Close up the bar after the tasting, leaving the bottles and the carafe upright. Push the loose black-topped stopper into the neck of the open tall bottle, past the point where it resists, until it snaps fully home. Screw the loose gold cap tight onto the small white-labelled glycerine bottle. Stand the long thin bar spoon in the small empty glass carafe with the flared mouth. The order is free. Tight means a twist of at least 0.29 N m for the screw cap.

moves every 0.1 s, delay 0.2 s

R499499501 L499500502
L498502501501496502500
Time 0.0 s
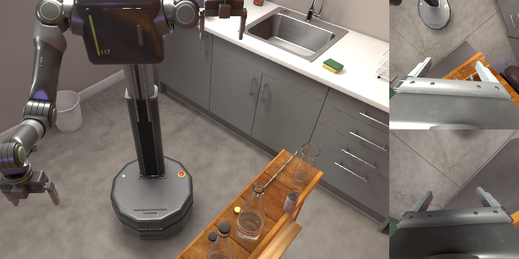C545 R378713383500600500600500503110e367684451 L518630481500600500600500503110e559579542

L497506499502490504495
L497511496505481507500
L496515492507473510491
L495518490509467512500
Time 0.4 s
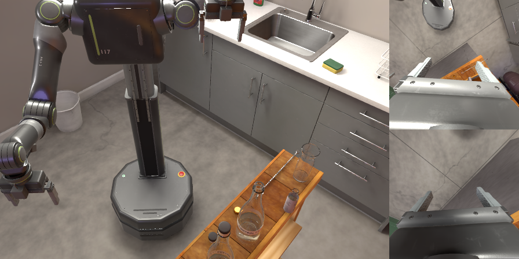C545 R378713383500600500600500503110e367684451 L517632480496600503599504514110e560580541

L496520489511463511497
L498520488512460510500e524546475
L498520486513460508496e525563473
L500520485514460507500e514542483
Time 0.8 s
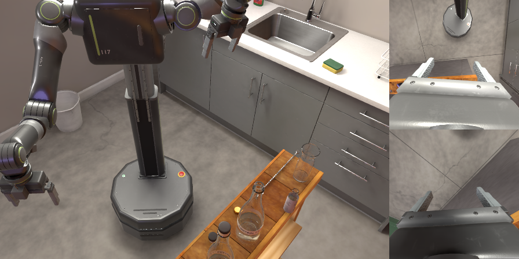C545 R378713383500600500600500503110e367684451 L516641474475596510576513563098e568592531

L502519485515460506497e501505500
L502519485515460505500e504517498
L503519483515460505496
R499500502 L506520480516460504500
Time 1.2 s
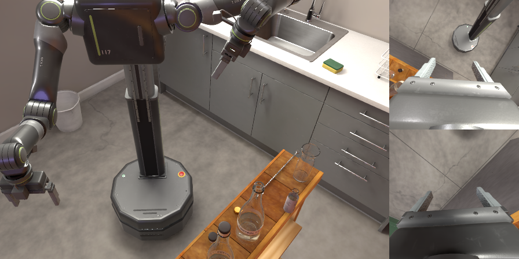C545 R378713383500600500600500503110e367684451 L517650466458590510523500597091e575607525

L507521478517460504497
L507522477517461504500
L507522477517461503497
R497499502 L506522477518461503500
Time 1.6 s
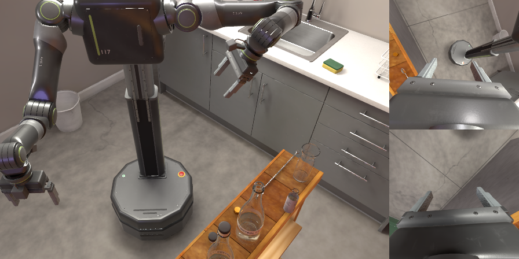C545 R378714383500600500600500503110e367684452 L519659455447585503465475590084e578626520

R497499502 L506523477518461503497
L507524476518461503500
L508524476518461504497
L509524475518461504500
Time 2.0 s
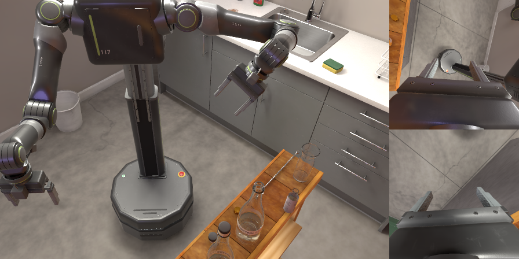C545 R378714383500600500600500503110e367684452 L522670444444582494425452545078e576644515

L509524475518461504497
L508524475518461504500
L508525476518461504500
L508525476518461504500
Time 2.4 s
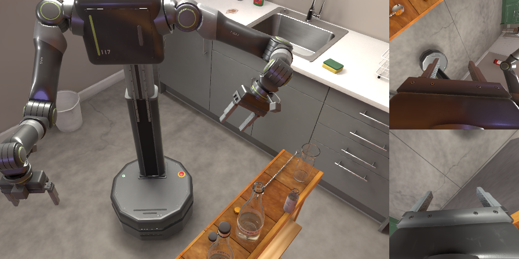C545 R378713383500600500600500503110e367684452 L527681432445582483420443481072e572658510

L507525476518461504495
L507524476517460505500
L506524476516460505497
L506524476516460504500
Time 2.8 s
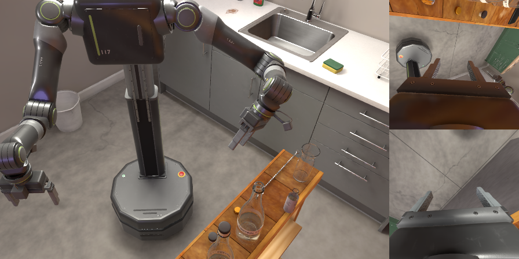C545 R378714383500600500600500503110e367684452 L531693421452584475453451426067e566670504

L505524477516460504500
L504523478515460504500
L503522479515460504495
L502520479514459504500
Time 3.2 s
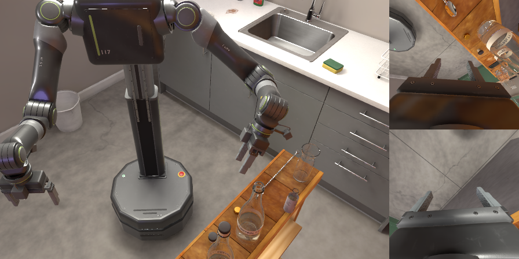C545 R378713383500600500600500503110e367684452 L534705410462588470510472405064e557680496

L501519479512458503500
L500518480511459502500
L499515482510461502496
L498511486508467501500
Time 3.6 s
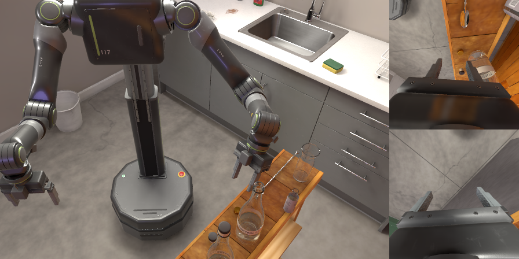C545 R378714383500600500600500503110e367684452 L535714400477592469567492426059e547686488

L498508490505475500500
L498504493503483500500
L498501497502490500500
L499500500501495499500
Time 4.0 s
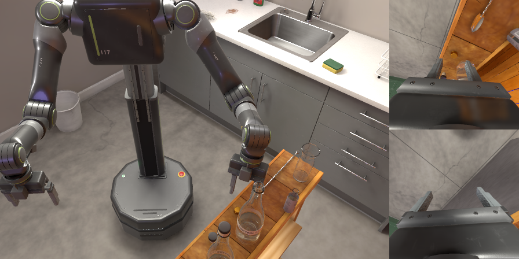C545 R378714383500600500600500503110e367684452 L535719393489595472593500463055e538689480

L500499501
hold
hold
hold
hold
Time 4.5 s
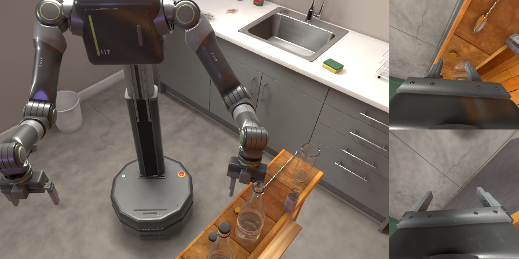C545 R378714383500600500600500503110e367684452 L535720392491596472595500469055e536689478

hold
hold
hold
L498498502
L498498503
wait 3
L497507498500500500494
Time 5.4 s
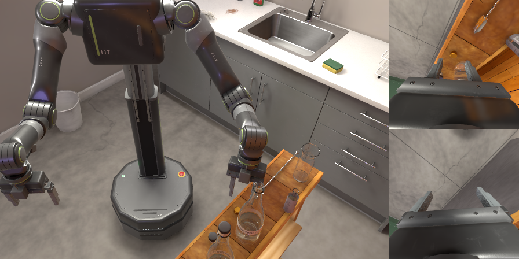C545 R378714383500600500600500503110e367684452 L534720393491596472595500469055e536689478

L495517495500500500489
L494524494
L495526495
L497522498
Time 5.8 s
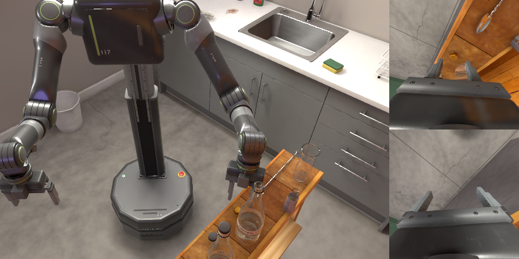C545 R378713383500600500600500503110e367684452 L533725391491596473595500469055e534690477

L498514501
L499506502
hold
hold
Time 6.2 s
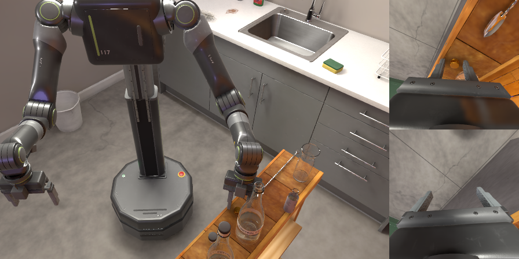C545 R378714383500600500600500503110e367684452 L532734390491596473595500469044e530692477

L499499501500500500460
L499499501500500500460
L499498501499500500470
hold
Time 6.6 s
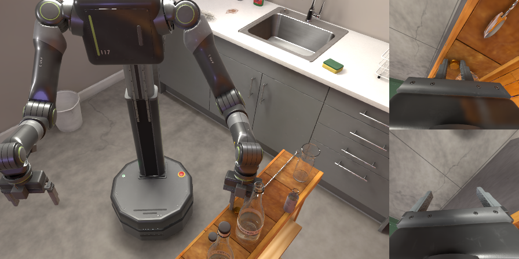C545 R378714383500600500600500503110e367684452 L532734390491596473595500469023e530693477

L499499502500500500500
hold
L499499501
hold
hold
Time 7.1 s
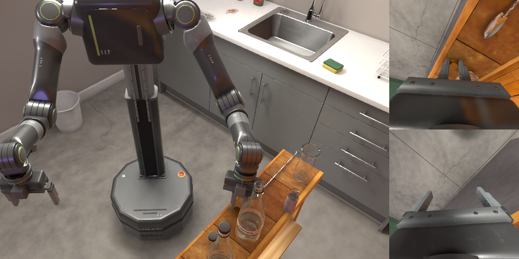C545 R378714383500600500600500503110e367684452 L532734390491596472595500469022e530693478

L502490502
L505481503
L513474506
L522470508
L529468508
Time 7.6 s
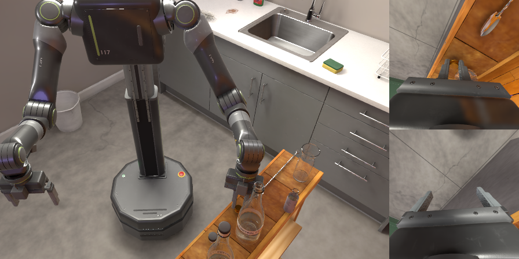C545 R378714383500600500600500503110e367684452 L534730390491596472595500469022e532692478

L534468508
L536468506
L537469505
L537470503
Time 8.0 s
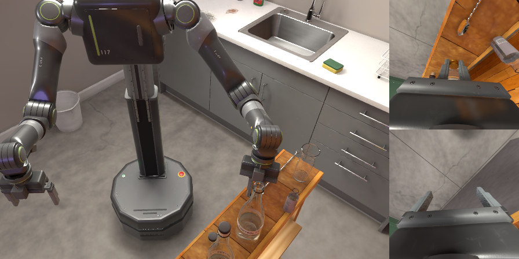C545 R378713383500600500600500503110e367684452 L546717393491596472595500469022e543684479

L537472501
L534476500
L530482500
L521491500
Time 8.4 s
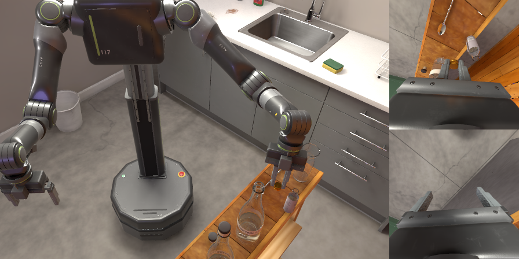C545 R378713383500600500600500503110e367684452 L563704394491596472595500469022e552672478

L513498501
L505500502
hold
hold
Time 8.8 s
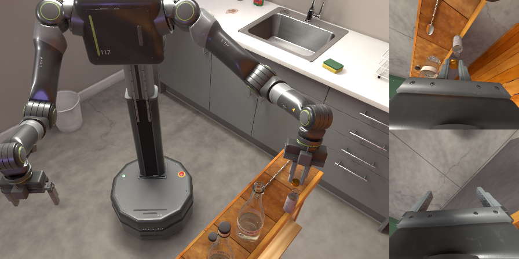C545 R378714383500600500600500503110e367684452 L574700393491596472595500469022e554665476

hold
hold
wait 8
L499501499504500499500
L500504497508500497500
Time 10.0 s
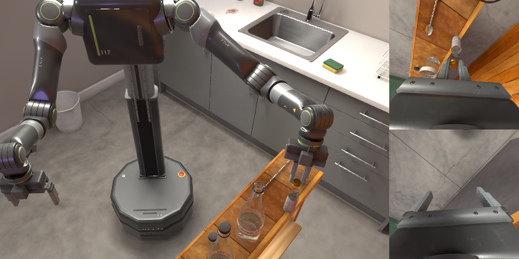C545 R378714383500600500600500503110e367684452 L574700393491596472595500469022e554665476

L500507496510500496500
L499509497512500496500
L499509499511500496500
L498507501508500496500
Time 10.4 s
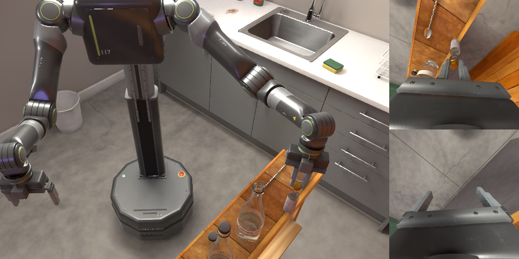C545 R378714383500600500600500503110e367684452 L575703391494599485595501469022e549662468

L498505503504500498500
L499503504
L499501504
L499500505
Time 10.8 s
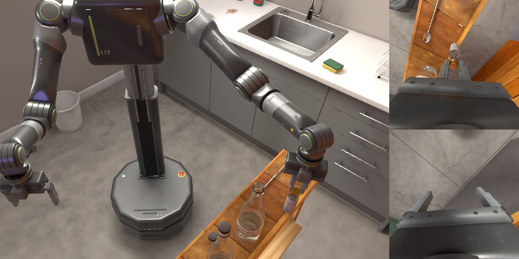C545 R378714383500600500600500503110e367684452 L575707391498600495595500469022e543657460

L499499506
L499499507
L499499506496500501500
L499500504491500503500
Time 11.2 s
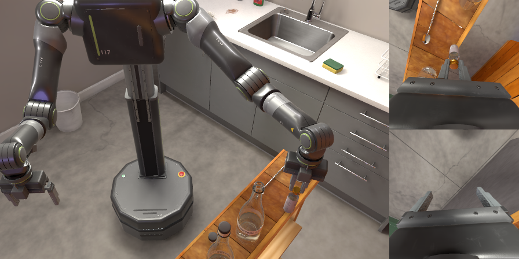C545 R378714383500600500600500503110e367684452 L575707392498600495595500469022e544658461

L499501503488499504500
L499501502488499504500
L499501501490500503500
L497501500492500503500
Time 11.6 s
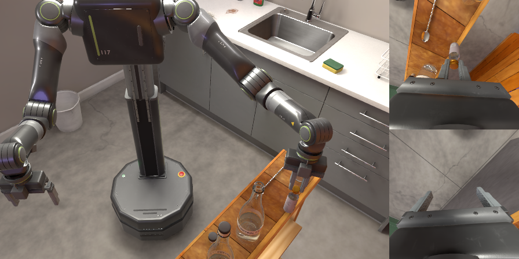C545 R378713383500600500600500503110e367684452 L576708393494598482595500469022e549664469

hold
hold
hold
hold
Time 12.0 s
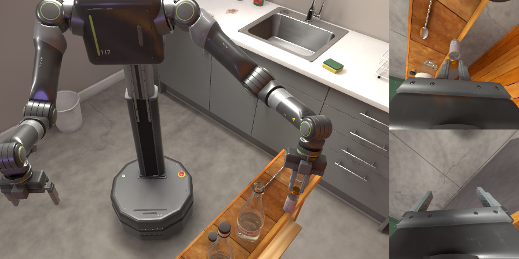C545 R378713383500600500600500503110e367684452 L575709392491596473595501469022e552667475

L499500502499500500500
L499501502499500500513
hold
hold
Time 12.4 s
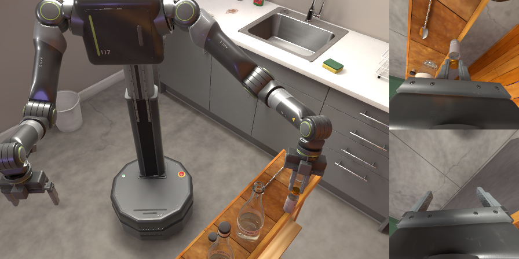C545 R378713383500600500600500503110e367684452 L575709392491596472595500469022e552667475

hold
hold
hold
L498499502501500499500
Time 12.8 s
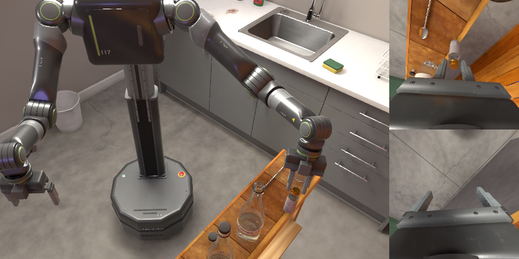C545 R378714383500600500600500503110e367684452 L575710392491596472595500469035e552668475

L498499501505500498500
L498500500509500497500
L498500500512500496500
L498500501513500495500
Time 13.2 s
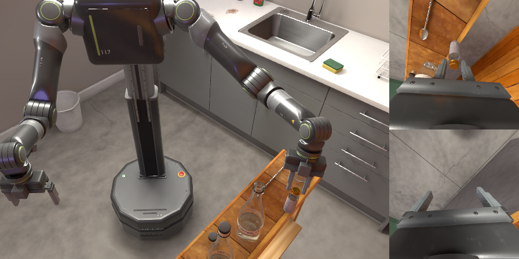C545 R378713383500600500600500503110e367684452 L575710392492597477595500469035e551667473

L498499501513500495500
L497499502511500496500
L497498503506500498500
L498498504502500499500
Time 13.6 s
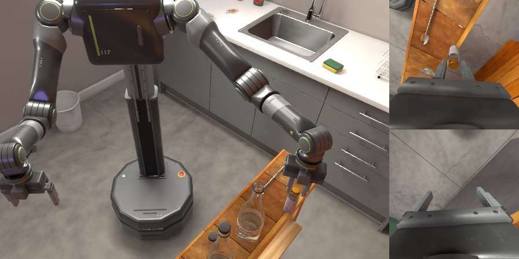C545 R378714383500600500600500503110e367684452 L575711391498600496595500469035e543659461

hold
L498498504500500500465
hold
hold
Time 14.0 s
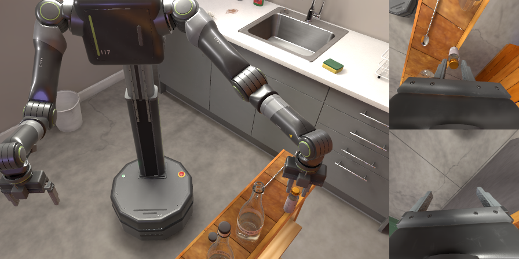C545 R378713383500600500600500503110e367684452 L576711391500600500595500469035e541654457

hold
hold
hold
R499499502
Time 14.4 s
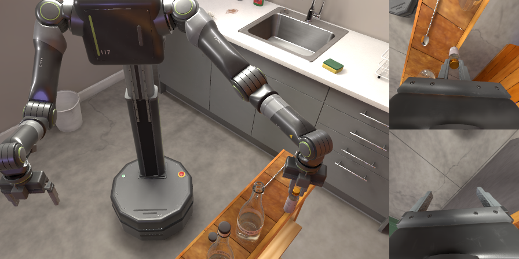C545 R378714383500600500600500503110e367684452 L575711391500600500595500469022e540654456

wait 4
L497501504
L497505504499501500500
L497507504500508500500
L498507503500517500500
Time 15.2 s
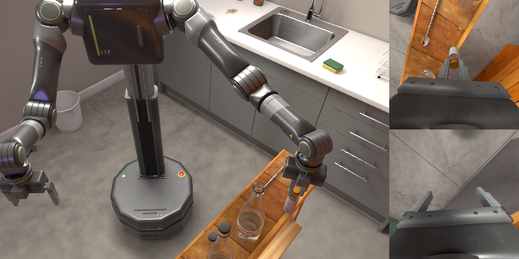C545 R378713383500600500600500503110e367684452 L575711391500600500595500469022e540654456

L498507503500530500500
L498506503500541500500
L498506504500545500500
L498506504500546500500
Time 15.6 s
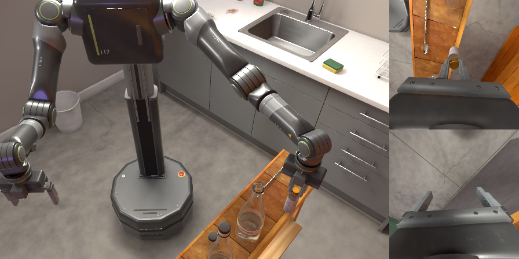C545 R377713384500600500600500503110e367684452 L575711391500600500579500439022e540653456

L498505503500547500500
L498505503501547500500
L498504503500547500500
L498505504500547500500
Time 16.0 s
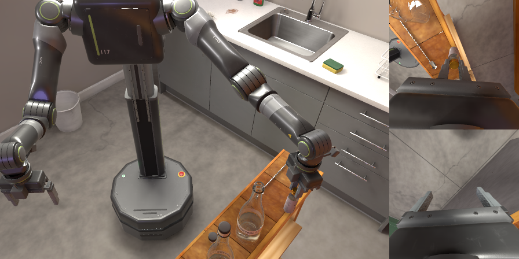C545 R378713383500600500600500503110e367684452 L575711391500600500521500402022e540654456

L498505504500547500500
L498504504500547500500
L498504503500546500500
L498504503500546500500
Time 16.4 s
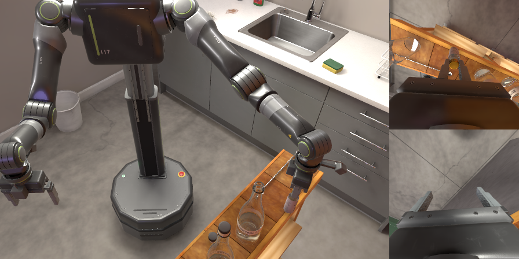C545 R378713383500600500600500503110e367684452 L575711391500600500452500412022e540654456

L498505503500547500500
L498505503500547500500
L498504504500547500500
L498504504500544500500
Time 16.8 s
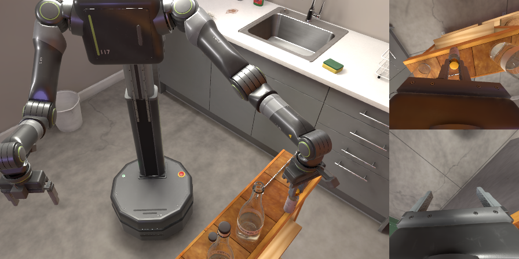C545 R378713384500600500600500503110e367684452 L575711391500600500407500464022e540653456

L498504503500527500500
L498504503500509500500
L498504504500502500500
hold
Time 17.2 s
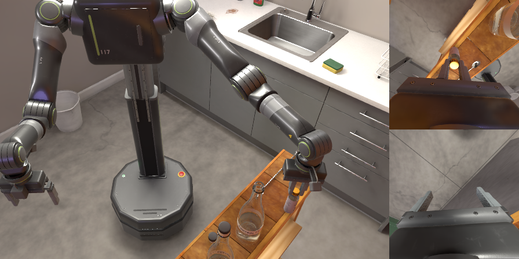C545 R378713383500600500600500503110e367684452 L575711391500600500401500513022e540653456

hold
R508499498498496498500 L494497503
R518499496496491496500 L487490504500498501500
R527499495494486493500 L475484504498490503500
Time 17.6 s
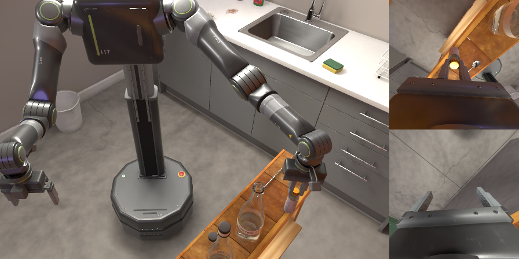C545 R378713383500600500600500504110e367684452 L575711391500600500401500514022e540654456

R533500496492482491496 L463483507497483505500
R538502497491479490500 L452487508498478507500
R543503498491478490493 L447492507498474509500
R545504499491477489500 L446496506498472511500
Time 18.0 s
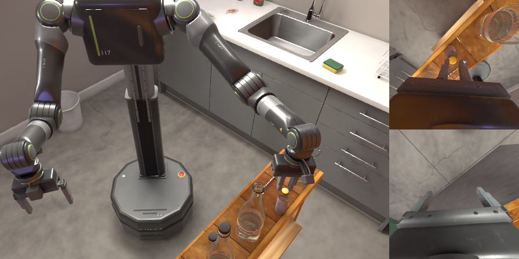C545 R392714380512599491596491528110e371686453 L563706392495600497400495496023e542663462

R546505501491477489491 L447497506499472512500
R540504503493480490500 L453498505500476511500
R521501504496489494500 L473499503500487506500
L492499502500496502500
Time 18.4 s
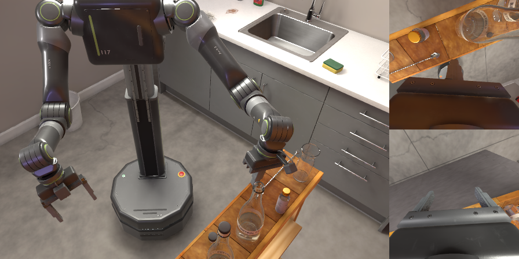C545 R412716380532594486578482560101e378688455 L540704395483598490412480457000e541674468

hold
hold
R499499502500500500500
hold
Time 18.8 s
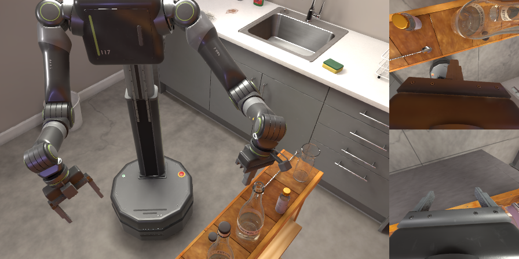C545 R415716380536592486573481565101e380689456 L536704395480597488416477451000e540677470

L502498501501498499510
L508496501502494498508
L518496500504487497521
L529498498506481496500
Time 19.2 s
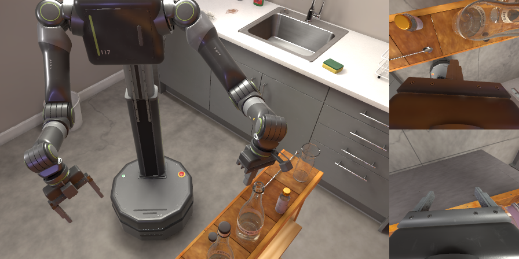C545 R415716380536592486573481565101e380689456 L538704395481598489417478449000e540677469

L537498497507477495537
L541496497507474494500
L540493498506474494540
R499499501 L535492499505477494531
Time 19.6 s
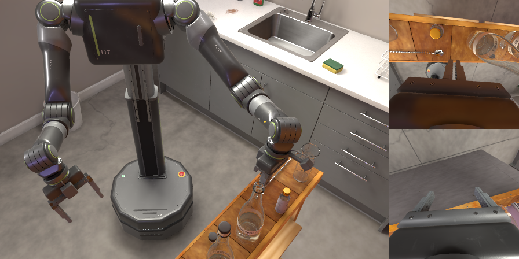C545 R415716380536592486573481565101e380689456 L552703393490599494436489424013e542671466

L526494500504482494521
L516498501502488496500
L508501502501494498500
L503500502
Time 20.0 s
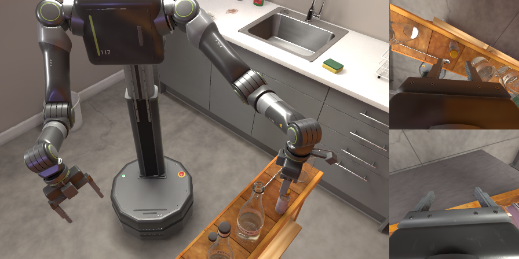C545 R415716380536592486573481565101e380689456 L566701392499600500462499407056e542661461

hold
hold
hold
hold
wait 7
